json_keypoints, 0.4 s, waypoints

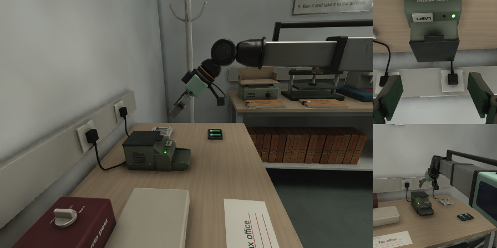R 920 -121 212, 67 0 -74, 1 100 0, 80. Base. Camera 817 456 401, 11 -92 -38, -99 -10 -4
{"arm": {"points": [839.3, -120.5, 300.7, 919.5, -171.0, 211.8, 920.1, -70.9, 211.8]}, "base": [0.0, 0.0, 0.000]}

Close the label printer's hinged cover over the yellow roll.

{"arm": {"points": [827.0, -120.4, 310.6, 907.3, -178.8, 221.7, 907.9, -62.8, 221.8]}}
